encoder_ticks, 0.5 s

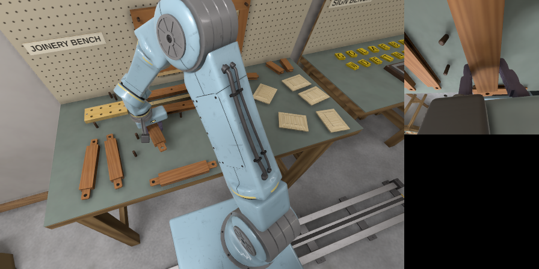R joints -16 32 14 112 -24 44 17, 477 213 68, 0 0 -100, 17 -98 0, 42. Torso joints 505. Base. Camera 10 161 634, 56 -19 -80, -31 -95 0
1863,2409,2211,3319,1778,2551,2239,42,505,0,0,2048

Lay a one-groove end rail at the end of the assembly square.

1967,2430,2333,3307,1666,2582,1900,32,505,0,0,2048
